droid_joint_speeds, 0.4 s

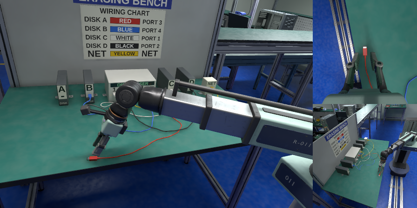R joints 30 93 101 100 10 -69 -23, 720 -347 856, 43 -7 -90, -15 -99 0, 30. Torso joints 535. Base. Camera 758 225 1364, -33 -80 -50, -94 32 10

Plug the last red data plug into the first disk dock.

[0.00, -0.05, 0.004, 0.004, 0.00, 0.05, -0.01, 0.69, 0.000, 0.000, 0.000, 0.000]
